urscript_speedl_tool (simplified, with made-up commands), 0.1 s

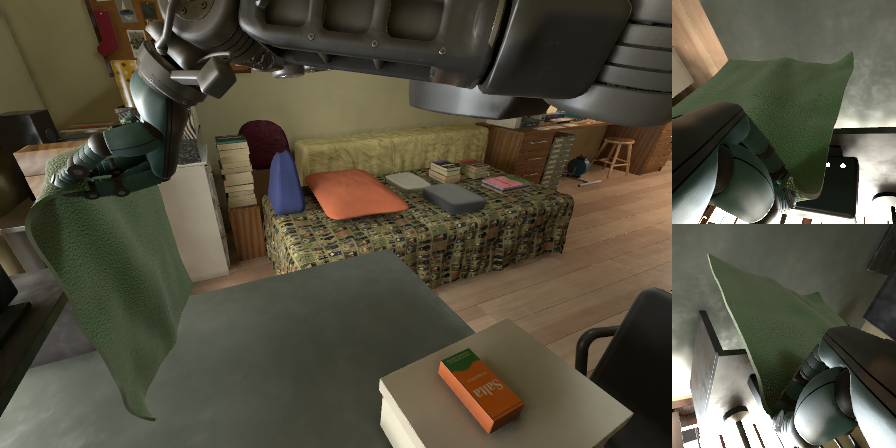R -387 92 589, -92 30 -27, 40 70 -58, 0, tips 13 44 123, 17 53 125, 6 45 63, -10 43 56. L -269 101 288, -83 26 -48, 7 -82 -57, 0, tips 14 -43 122, 18 -54 124, 4 -57 125, -13 -55 123. Base. Camera 563, -1 47 88, 100 2 0

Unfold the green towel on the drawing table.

right: speedl(in_tool([0.031, 0.026, 0.096, 0.21, -0.28, -0.54]), a=5)
right: rq_move(255)
right: set_thumb([0.000, 0.000, 0.000])
right: set_index([0.000, 0.000, 0.000])
right: set_middle([0.000, 0.000, 0.000])
right: set_ring([0.000, 0.000, 0.000])
left: speedl(in_tool([-0.001, -0.014, 0.084, -0.33, -0.02, 0.37]), a=5)
left: rq_move(255)
left: set_thumb([0.000, 0.000, 0.000])
left: set_index([0.000, 0.000, 0.000])
left: set_middle([0.000, 0.000, 0.000])
left: set_ring([0.000, 0.000, 0.000])
set_base([0.000, 0.000, 0.00])
